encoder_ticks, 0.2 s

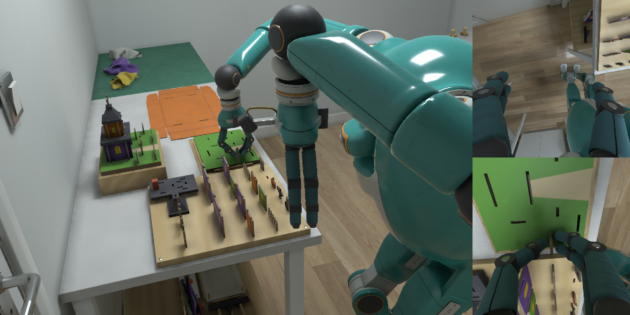R joints 100 82 -89 113 -85 73 39, 443 -284 30, -5 0 -100, -97 -25 5, 12, tips 0 -15 145, 12 14 146, -12 14 146. L joints 92 101 -34 127 -57 107 -32, 329 308 272, 0 0 -100, 0 -100 0, 126, tips 0 75 145, 12 -74 147, -12 -74 147. Torso joints 426. Base. Camera 392 857 631, 4 -88 -48, -100 -1 -7
3184,2976,1039,3339,1078,2882,2486,12,0,-15,145,12,14,146,-12,14,146,3090,3194,1659,3488,1395,3267,1688,126,0,75,145,12,-74,147,-12,-74,147,426,0,0,2048

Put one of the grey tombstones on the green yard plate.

3185,2977,1039,3340,1079,2883,2486,13,0,-16,146,12,14,146,-12,15,147,3090,3194,1659,3488,1395,3266,1688,126,0,75,145,12,-74,147,-12,-74,147,426,0,0,2048
